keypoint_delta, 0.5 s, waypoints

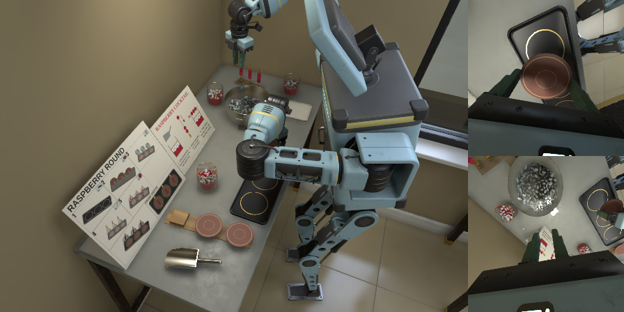R 27 783 1232, 0 100 -1, 66 -1 -75, 24. L 161 1002 978, 0 100 -1, 56 0 -83, 96. Base. Camera 1970, 1 74 68, 100 -1 0

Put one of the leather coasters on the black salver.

R500500500 L525496523501500508500500492
